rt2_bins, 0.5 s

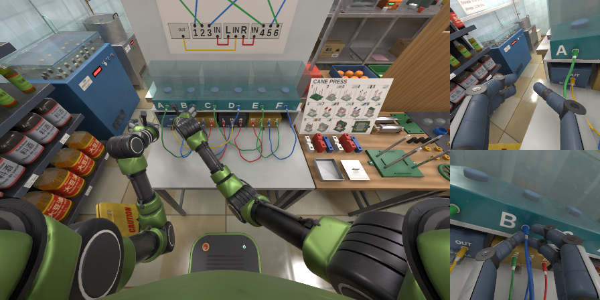R 716 184 992, 96 -9 -25, 2 -91 42, 5, tips 0 -9 146, 12 19 147, -12 8 146. L 580 364 1027, 77 54 -34, 40 -83 -40, 27, tips 0 22 146, 12 -21 147, -12 -22 147. Base. Head 0 55. Camera 107 2 1503, 57 0 -82, 0 -100 0

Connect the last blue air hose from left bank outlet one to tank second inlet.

0 131 128 129 128 128 128 151 128 105 130 128 140 128 128 151 131 128 129 128 128 128 128 153 128 136 128 128 120 128 128 120 128 128 128 128 128 128
